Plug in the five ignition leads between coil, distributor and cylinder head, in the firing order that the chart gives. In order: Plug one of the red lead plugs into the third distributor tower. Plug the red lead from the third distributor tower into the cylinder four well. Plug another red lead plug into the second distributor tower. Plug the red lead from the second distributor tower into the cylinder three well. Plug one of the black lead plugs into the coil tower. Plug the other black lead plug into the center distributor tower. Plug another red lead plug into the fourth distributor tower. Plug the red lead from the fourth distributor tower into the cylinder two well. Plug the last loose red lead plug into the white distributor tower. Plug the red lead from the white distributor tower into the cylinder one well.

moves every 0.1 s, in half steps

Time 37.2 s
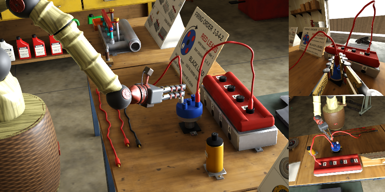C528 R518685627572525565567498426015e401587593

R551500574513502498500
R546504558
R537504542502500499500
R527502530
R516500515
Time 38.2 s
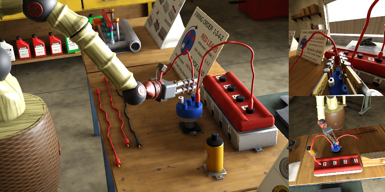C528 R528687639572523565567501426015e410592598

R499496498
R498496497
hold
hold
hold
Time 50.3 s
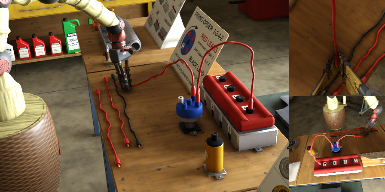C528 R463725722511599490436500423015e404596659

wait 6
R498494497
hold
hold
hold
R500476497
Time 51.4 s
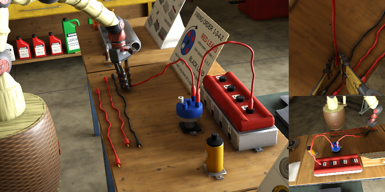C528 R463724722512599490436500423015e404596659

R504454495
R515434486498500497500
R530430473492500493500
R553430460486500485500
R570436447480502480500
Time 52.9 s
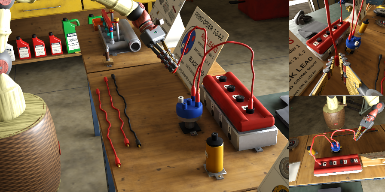C528 R518686683554567449433498426015e414591653

R598468421473500470500
R597476417474500469500
R597488412474500469500
R594496412476498471500
R593506410478498474500
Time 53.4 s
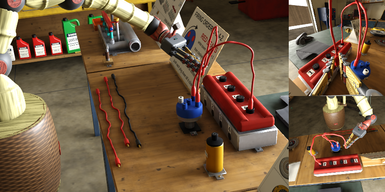C528 R543682662567539437432497427015e425601650

R591510409482498479500
R587512409488500484500
R580510417
R567510429
R555508441
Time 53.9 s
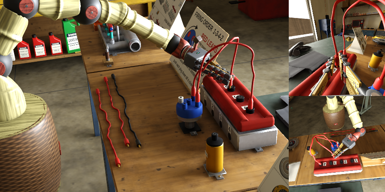C528 R565685642570526433431498428015e438612643

R541506454
R529504468
R515502484500498500500
R504500492
hold
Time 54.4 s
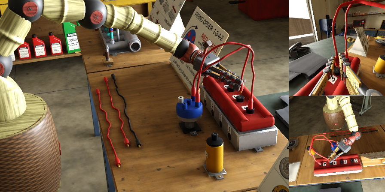C528 R572686635570526434432498427015e442615640

hold
hold
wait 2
R498498497
hold
hold
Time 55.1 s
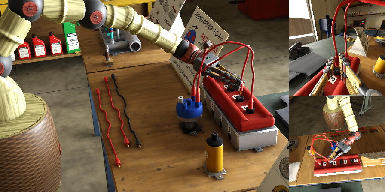C528 R572687635570526434432498427015e442615640

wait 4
R497502500498500497500
R497508502496500495500
R497512502
R497510500
R498508497
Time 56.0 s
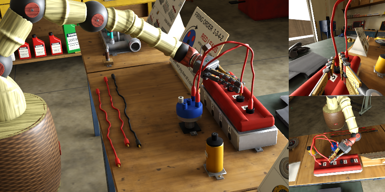C528 R572689636571523433432498427015e442618641

R498508497
R498508497
R499508498
hold
R498502497
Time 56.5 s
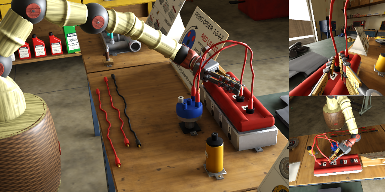C528 R572691636571523433432498427015e443620641

hold
hold
R498508497
R498516497
R498522497
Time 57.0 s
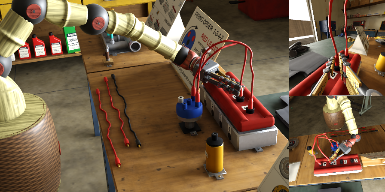C528 R572692636571522433432499427015e443621642

R498522497
R498526497
R499528496
hold
hold
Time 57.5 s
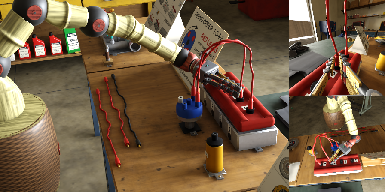C528 R572694636571521433431499427015e444623642

R498512497
R498504497
R498498497
R498492497
hold
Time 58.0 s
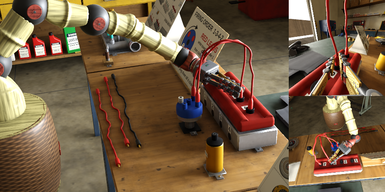C528 R572694636571523433432498427015e444622642

R498492497
hold
hold
R498494497
R498498497
R498504497
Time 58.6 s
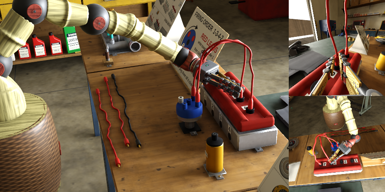C528 R572694636571523433432498427015e443621642

R498512497
R498520497
R498528497
Re498550497
hold
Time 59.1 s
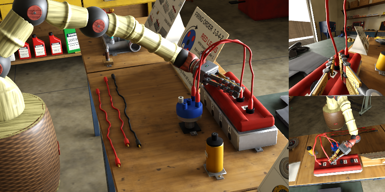C528 R572694636571521433431499427015e444624642

R498516497
R498504497
R498498497
R498492497
hold
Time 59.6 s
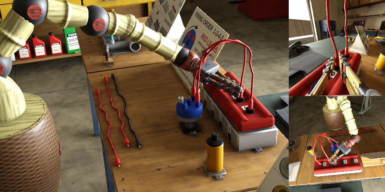C528 R572694636571523433432498427015e443622642

hold
R498494497
R498498497
R498504497
R498512497
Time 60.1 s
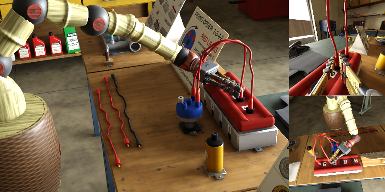C528 R572694636571523433432499427015e443622641

R498520497
R498528497
hold
hold
R498516497
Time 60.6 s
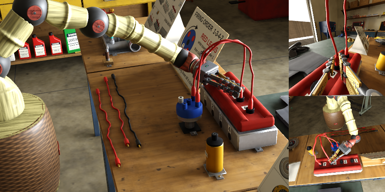C528 R572694636571521433431499427015e444624642

R498504497
R498498497
R498492497
Re488520494
hold
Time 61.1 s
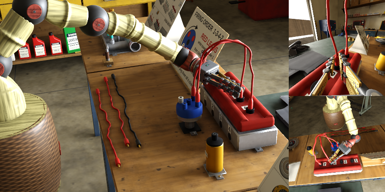C528 R572694636571523433432498427015e443622641

Re495522496
hold
hold
R498494497
R498496497500500497511
hold
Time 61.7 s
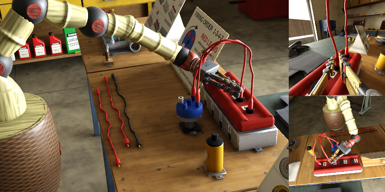C528 R572694636571523433432499427015e442623641

R498496497500500500500
hold
hold
hold
hold
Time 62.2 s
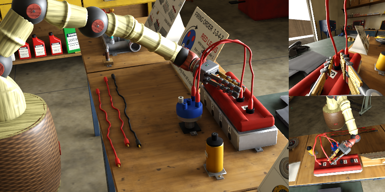C528 R572694635571523433432499427026e442623641

hold
hold
R481492514
R461484532e483496518
R445476549e471492524
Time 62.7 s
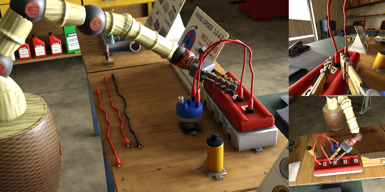C528 R567692640571523434432499427026e440622642

R437468555
R428456564
R420446570502502499500
R414452575517504492500
R414466575532508486500
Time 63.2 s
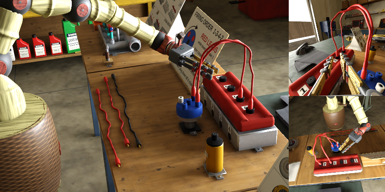C528 R548682658572525435432507427026e428611649

R423478563546516478500
R433488551556520475500
R438492537561524471500
R434490525564526472500
R427490513562530473500
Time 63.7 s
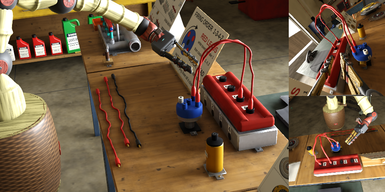C528 R530680669568541439428554456026e416602649

R425486504561532474500
R425490494558536474500
R426488488556538475500
R427490483554540479500
R429488479553542480500
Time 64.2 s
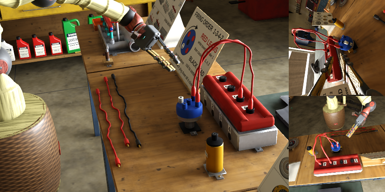C528 R512678667561556444438577510026e403593641

R430490473553546480500
R429490469551550481500
R431492465548552481500
R434494462545554483500
R436500458544556485500
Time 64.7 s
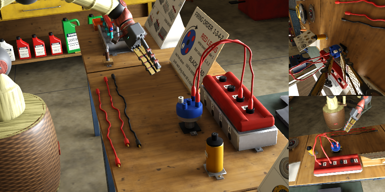C528 R495677660548570448467570564026e392587630

R438504454544558485500
R440510450542558486500
R445512447539560488500
R452516443536560488500
R458520441534562489500
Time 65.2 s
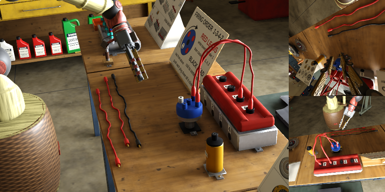C528 R481681647533583454515543589026e385581620

R464526439534564489500
R469528436533566490500
R473532435530566490500
R477534437528564491500
R481538439526564491500
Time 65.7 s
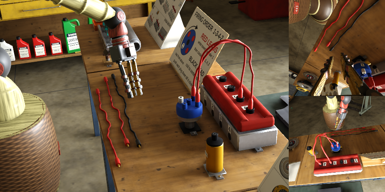C528 R475690631517592465566516574026e382577612

R487542440524566492500
R493548440521566492500
R498552441520564493500
R503556445515556494500
R510556447512544496500
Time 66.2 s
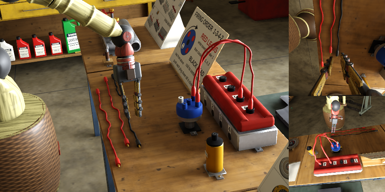C528 R475704617506597475595502530026e386579609

R510550457506526498500
R510538467503512498500
R505520484500504497500
hold
R499496498
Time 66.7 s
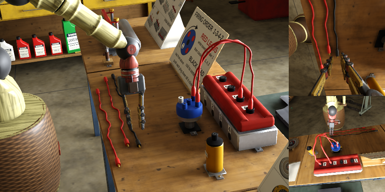C528 R477711612505597476598500521026e392581608

hold
hold
hold
R500498500
hold
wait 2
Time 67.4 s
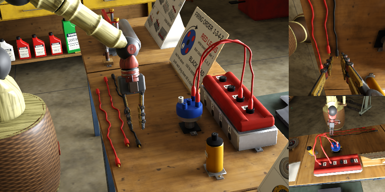C528 R477711612505597476598500521026e392581608

R499514498
R497534500
R497548500
R499546498
R499542496
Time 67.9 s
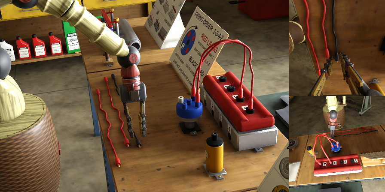C528 R477721612504597476598501521026e397584609

R498534494
R497526492
R498518494
R499508496
hold
